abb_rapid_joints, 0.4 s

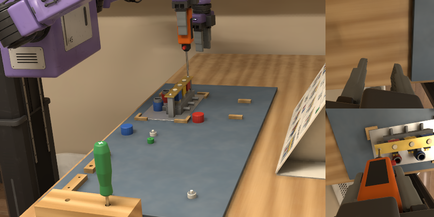R joints 114 -9 83 71 -31 -106 114, 422 153 239, 1 1 -100, -4 -100 -1, 46. L joints 75 84 106 115 -54 -111 47, 428 384 128, 0 0 -100, -34 -94 0, 40. Torso joints 741. Base. Camera 807 -1419 558, -27 90 -34, 96 27 -7
T_ROB_R: MoveAbsJ [114.0,-9.4,82.9,71.0,-30.7,-105.9,114.0], vmax, fine, tool0;
T_ROB_R: g_MoveTo 46.1;
T_ROB_L: MoveAbsJ [74.7,84.2,105.9,115.4,-54.5,-111.5,47.4], vmax, fine, tool0;
T_ROB_L: g_MoveTo 39.6;
Set_torso [740.9];
Set_base [0.0,0.0,0.0];

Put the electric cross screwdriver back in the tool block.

T_ROB_R: MoveAbsJ [115.2,-9.3,84.0,70.4,-28.8,-108.2,110.5], vmax, fine, tool0;
T_ROB_R: g_MoveTo 36.1;
T_ROB_L: MoveAbsJ [74.8,84.4,106.0,115.7,-54.4,-111.5,47.6], vmax, fine, tool0;
Set_base [-0.1,0.1,0.0];
